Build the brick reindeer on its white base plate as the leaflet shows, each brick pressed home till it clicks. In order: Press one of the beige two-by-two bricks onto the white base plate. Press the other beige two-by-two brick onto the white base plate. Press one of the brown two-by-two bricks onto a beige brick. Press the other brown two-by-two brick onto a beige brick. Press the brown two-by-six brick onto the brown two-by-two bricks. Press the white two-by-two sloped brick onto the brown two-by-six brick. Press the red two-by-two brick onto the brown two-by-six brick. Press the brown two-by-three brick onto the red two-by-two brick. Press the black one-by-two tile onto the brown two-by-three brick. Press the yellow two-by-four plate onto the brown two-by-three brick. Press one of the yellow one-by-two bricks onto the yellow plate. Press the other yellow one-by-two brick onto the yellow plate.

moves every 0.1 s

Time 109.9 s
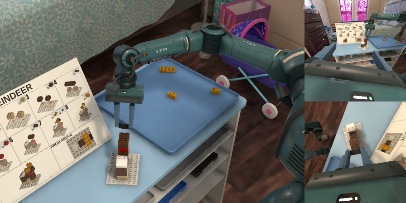C540 R480726487497593462400500508031e549679540 L530693365438507578577525559110e633719316

R500510497
R500505499500499500500
R500502500
hold
hold
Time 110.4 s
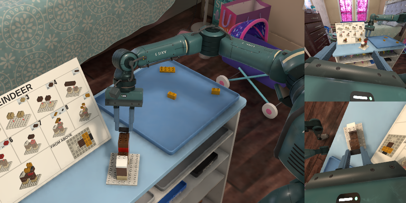C540 R480728486498593462400500506031e548680539 L530693365438507578577525559110e633719316

R500501500
R500501500
hold
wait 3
R500504500500499500500
R500507499501499499500
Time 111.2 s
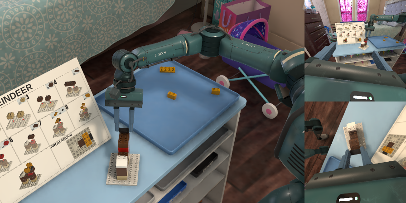C540 R480729486498593462400500505031e548681539 L530693365438507578577525559110e633719316

R500507499
R500504500
R500503501
hold
R500503500
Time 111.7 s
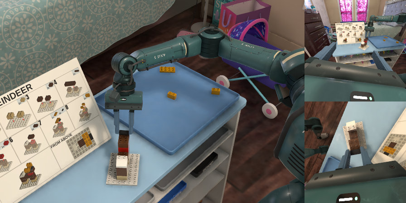C540 R480731486499593463400501505031e548682539 L530693365438507578577525559110e633719316

R500504500
R500505500
R500506500
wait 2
R500503500
R500501500
hold
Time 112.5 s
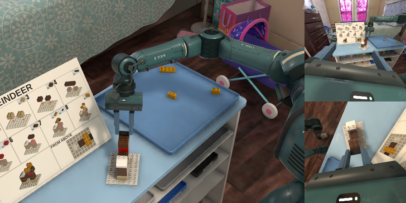C540 R480732486499593463400501505031e548682539 L530693365438507578577525559110e633719316

hold
R500501500500500500511
hold
hold
R500499500
R500497500
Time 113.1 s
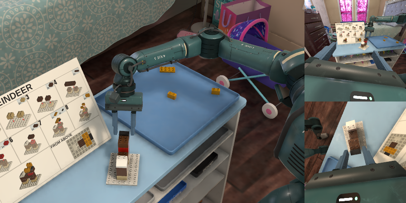C540 R480732486499593463400501505042e548682539 L530693365438507578577525559110e633719316

R500493500499500501500
R500491498498500501500
R500492495497500500500
R500495495497500500500
R500497497
